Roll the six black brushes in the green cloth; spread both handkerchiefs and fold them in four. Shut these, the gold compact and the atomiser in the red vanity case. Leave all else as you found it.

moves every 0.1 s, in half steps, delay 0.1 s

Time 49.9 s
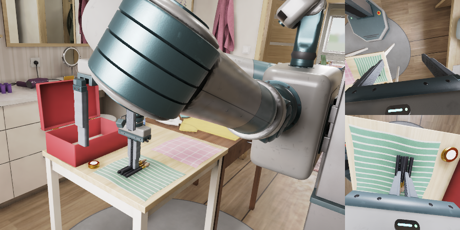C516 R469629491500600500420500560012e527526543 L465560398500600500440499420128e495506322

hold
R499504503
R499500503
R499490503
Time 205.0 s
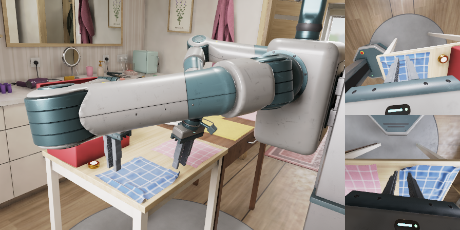C516 R513622484483597515432499427032e530518551 L457611451505600507419500559022e454537364

R515520476521472518497e465522416
R513518480517476515497e474532434
R509514485513480513500e481534453
R506510491e488522467
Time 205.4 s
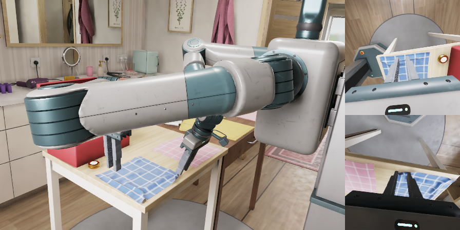C516 R515625480471593523444502417029e524521540 L457611451505600507419500559022e454537364

R502504496e492510477
R500504500
hold
hold
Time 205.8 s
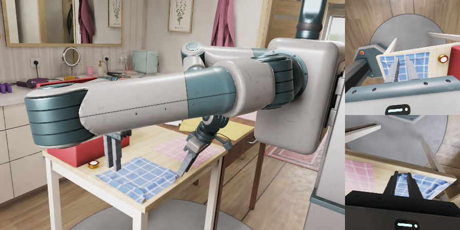C516 R516625478467591524447503415029e523524537 L457611451505600507419500559022e454537365

R499502503500500500500
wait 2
R498502504497506499500e500504500
R497502507494514499497e505518511
R494500509489526498500
R493498512486534497500
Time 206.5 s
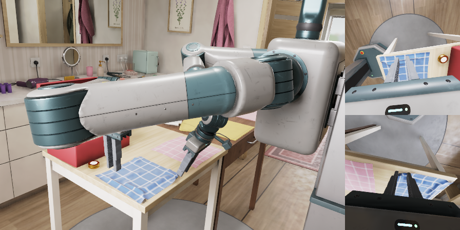C516 R515625479468592524444502417026e524526538 L457611451505600507419500559022e454537365

R491496513483540496500
R492496510483542496496
R492496510483542496500
R492498510483542496500
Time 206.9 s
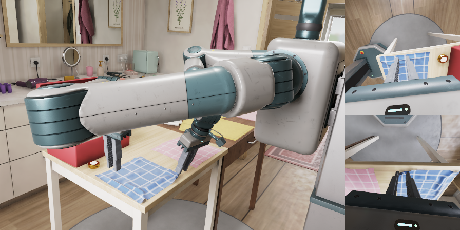C516 R514624480475594522428497430022e526529545 L457611451505600507419500559022e454537364

R491498513482542497500
R491498513482544497496
R491498513482542497500
R490498511482542497500
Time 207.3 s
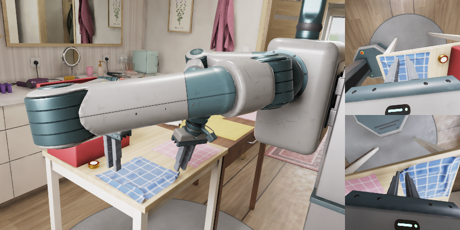C516 R513623481481597518413493450018e530532551 L457611451505600507419500559022e454537364

R492500510483542496500
R492502510483542496497
R491502513485544495500
R490504514485544495500
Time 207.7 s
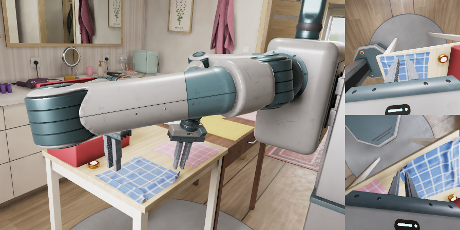C516 R512623483487598512404491474015e533535557 L457611451505600507419500559022e454537364

R490506514487544494500
R490510514488544493500
R489512512490544492500
R489514512490544492497
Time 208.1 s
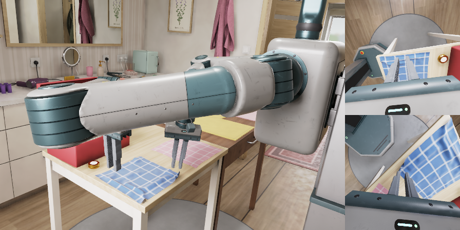C516 R510623485493599507400493500015e537539561 L457611451505600507419500559022e454537364

R489514512490544492500
R490516511491542494500
R492522510492534495500
R494528509495522496500
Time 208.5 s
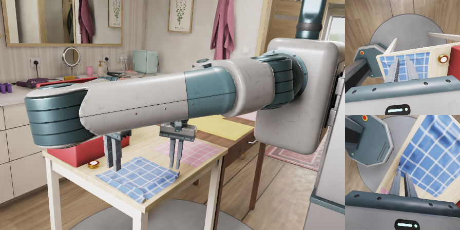C516 R508625486499600503403498525012e539543564 L457611451505600507419500559022e454537364

R495532508496512498500
R498534504
R499530503
R499524503
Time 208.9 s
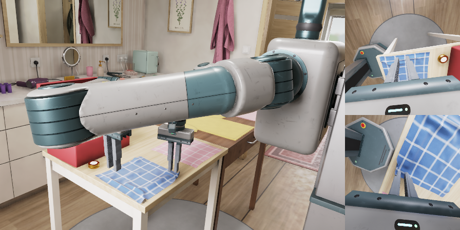C516 R508630487501600500406500535012e541547565 L457611451505600507419500559022e454537364

R499516503
hold
hold
hold
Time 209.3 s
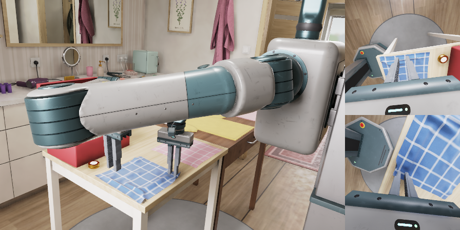C516 R508632487500600500406500535012e541549564 L457611451505600507419500559022e454537364

hold
R501504502
hold
R499506503
R499506503500500500505
R501506502
R503506501500500500506
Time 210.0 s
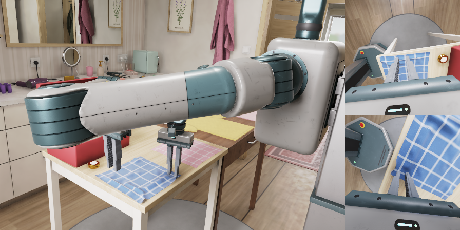C516 R508633487500600500406500535017e541549564 L457611451505600507419500559022e454537364

R506506501
R507506500500500500505
R509506499
R509506499500500500505
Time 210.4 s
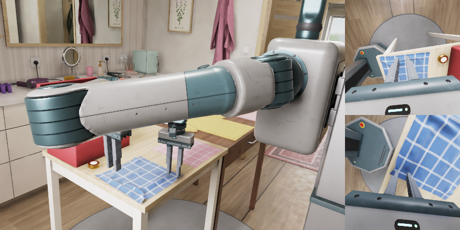C516 R508633487500600501406500535027e541549564 L457611451505600507419500559022e454537364

R509506499
R507504500500500500506
R507504500
R507506500500500500505
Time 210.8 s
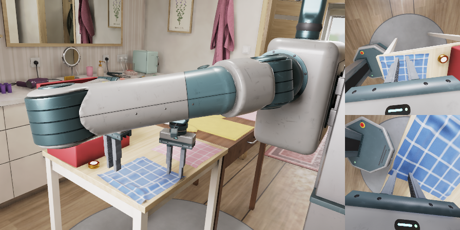C516 R509633486500600501406500535037e541550564 L457611451505600507419500559022e454537364

R507506500
R507506500500500500505
R507504500
R508504502500500500505
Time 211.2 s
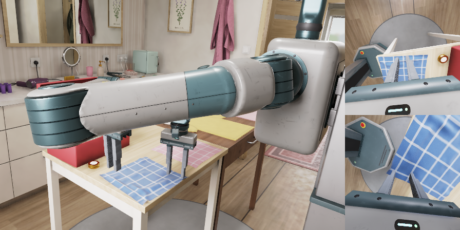C516 R511633486500600501406500535047e541550564 L457611451505600507419500559022e454537364

R507506500
R507506500
hold
hold
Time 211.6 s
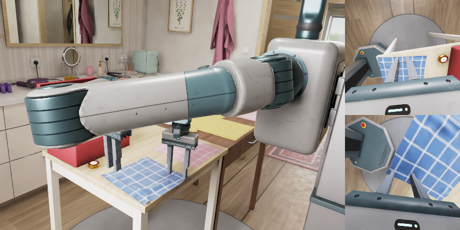C516 R512633485500600501406500535052e542550564 L457611451505600507419500559022e454537364

hold
R499498503 L502506506
R499490503 L504512509
R498478504 L510520515
R493468507500502500494 L515524519
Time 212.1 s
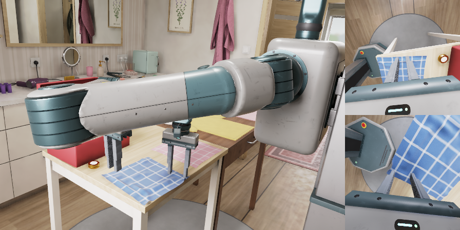C516 R512632485500600501406500535052e542550564 L458611451505600507419500559022e454537365

R484466512499510498500 L520528523498504501500
R473470517499520498488 L521528525497506502503
R460476523500528500500 L521528525495508503500
R452482529500534500492 L522528526494508506500
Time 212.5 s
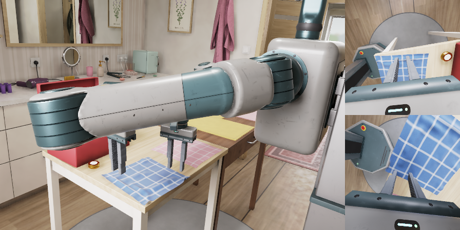C516 R509626487501600500409500541038e541546566 L461616455504600505421500561025e453540369

R446486530498538501500 L523530525493508507500
R448488531498538501496 L523530525493508507500
R455490526498534501500 L521526522493508504500
R464492521500526500500 L517520520495508503500
